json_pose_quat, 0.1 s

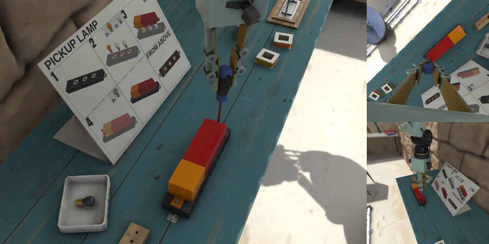R 826 401 205, 0 0 -100, 76 65 0, 32. Camera 623 1045 801, 28 -60 -75, -90 -43 0
{"arm": {"position": [0.826, 0.401, 0.205], "rotation": [0.001, 0.417, 0.909, 0.001], "gripper": 0.032}}

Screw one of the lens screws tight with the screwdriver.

{"arm": {"position": [0.827, 0.401, 0.201], "rotation": [0.001, 0.514, 0.858, 0.001], "gripper": 0.023}}
